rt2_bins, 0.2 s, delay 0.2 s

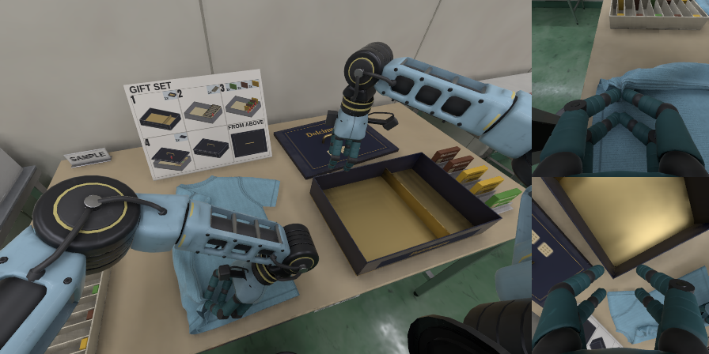R 481 -331 180, 0 0 -100, -86 50 0, 41, tips 19 -29 131, 19 29 131, -19 29 131, -19 -28 131. L 293 35 30, 0 77 -64, 100 -1 0, 0, tips 18 9 129, 19 -6 128, -19 -5 128, -19 4 127. Base. Head -17 46. Camera 130 -26 555, 66 -21 -72, -30 -95 0

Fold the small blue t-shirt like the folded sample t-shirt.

0 128 128 128 128 128 128 161 128 128 128 128 128 128 128 128 128 128 128 128 128 128 128 128 128 128 189 128 131 129 128 124 128 128 126 128 128 130 128 128 128 128 128 128
